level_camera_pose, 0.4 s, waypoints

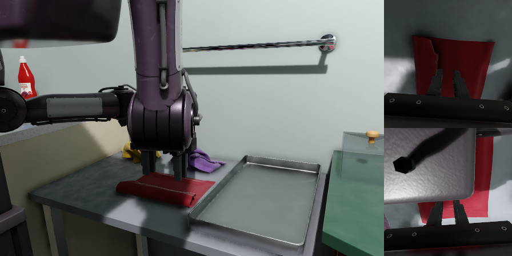R -47 332 765, -4 100 -7, 47 8 88, 20. L -145 332 816, -4 100 -6, 47 7 88, 20. Base. Camera 1104, -1 25 97, 100 4 0
R488583441496600493547508588020 L464583454496600494547507588020 B500500500

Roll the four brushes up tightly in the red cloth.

R489591442495599490547511588020 L464591455495599491547510588020 B501501500
